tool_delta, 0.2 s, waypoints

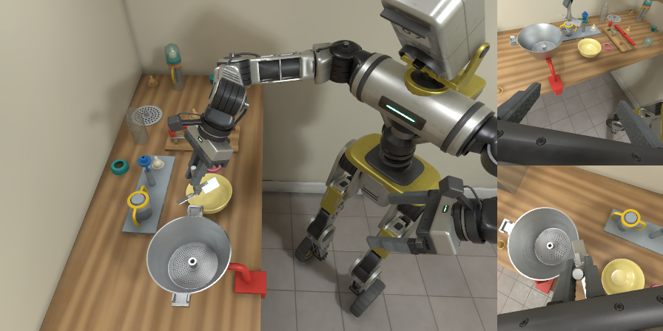R -120 602 468, -40 88 -26, -55 -1 83, 13. L 258 545 326, -68 62 39, 56 10 82, 110. Camera 896, 1 77 64, 100 -1 0

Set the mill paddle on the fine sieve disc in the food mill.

R529457518505501490487 L500500500
